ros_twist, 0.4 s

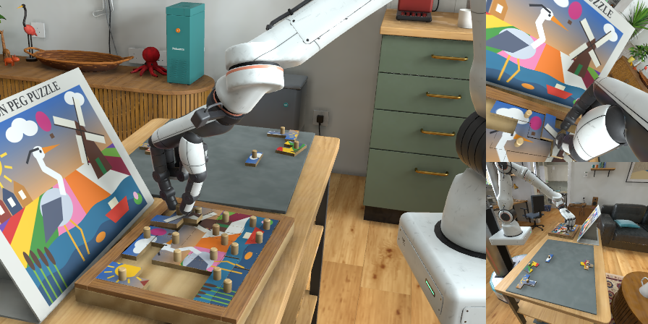R 614 -10 831, 0 0 -100, 79 -61 0, 0, tips 22 52 176, 23 81 179, 9 63 96, -14 58 85, -30 57 77. Base. Camera 555 983 1301, -5 -93 -37, -100 4 3

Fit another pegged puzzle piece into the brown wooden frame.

twist: {linear: {x: 0.000, y: -0.004, z: -0.002}, angular: {x: 0.00, y: 0.00, z: 0.00}}
gripper: {position: 0.000}
thumb: {thumb_x: 0.000, thumb_y: 0.000, thumb_z: 0.000}
index: {index_x: 0.000, index_y: 0.000, index_z: 0.000}
middle: {middle_x: 0.000, middle_y: 0.000, middle_z: 0.000}
ring: {ring_x: 0.000, ring_y: 0.000, ring_z: 0.000}
little: {little_x: 0.000, little_y: 0.000, little_z: 0.000}
cmd_vel: {linear: {x: 0.000, y: 0.000}, angular: {z: 0.000}}
